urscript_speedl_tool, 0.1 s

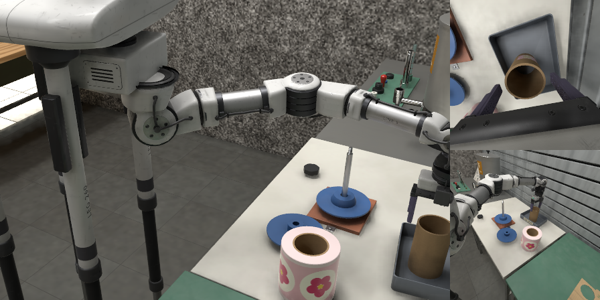R 487 727 956, 0 100 0, 90 0 -43, 100. Base. Camera 867, 0 49 87, 100 0 0

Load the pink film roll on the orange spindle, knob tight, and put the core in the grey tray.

speedl(in_tool([-0.105, -0.101, -0.076, 0.00, 0.00, 0.00]), a=5)
rq_move(115)
set_base([0.000, 0.000, 0.00])
